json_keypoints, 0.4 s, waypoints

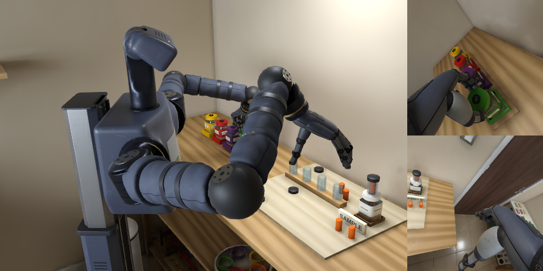R 486 -149 389, 0 0 -100, 100 0 0, 96, tips 15 -12 123, 21 106 124, 4 106 125, -13 107 122, -28 104 102. L 311 664 129, 0 0 -100, 45 -90 0, 47, tips 16 -14 125, 24 -76 126, 6 -76 125, -10 -43 56, -22 -42 51. Base. Camera 323 -1098 857, -10 92 -39, 99 9 -5
{"right": {"points": [486.5, -148.6, 509.2, 428.4, -148.6, 389.2, 544.4, -148.6, 389.2], "thumb": [14.9, -12.0, 123.1], "index": [21.1, 105.6, 124.2], "middle": [4.0, 106.3, 125.3], "ring": [-12.5, 106.7, 121.6], "little": [-28.1, 104.4, 102.2]}, "left": {"points": [311.2, 663.9, 248.5, 326.0, 633.7, 128.6, 296.2, 693.6, 128.5], "thumb": [15.6, -14.0, 124.5], "index": [23.8, -75.7, 125.6], "middle": [6.2, -76.1, 125.2], "ring": [-10.0, -42.7, 55.9], "little": [-22.0, -42.0, 50.8]}, "base": [0.0, 0.0, 0.000]}

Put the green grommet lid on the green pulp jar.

{"left": {"points": [311.3, 664.3, 238.4, 322.8, 640.7, 118.4, 299.6, 687.4, 118.3], "thumb": [17.5, -44.3, 117.5], "index": [21.8, -59.5, 122.5], "middle": [6.0, -61.1, 121.1], "ring": [-10.1, -42.9, 55.8], "little": [-21.6, -42.0, 50.7]}}
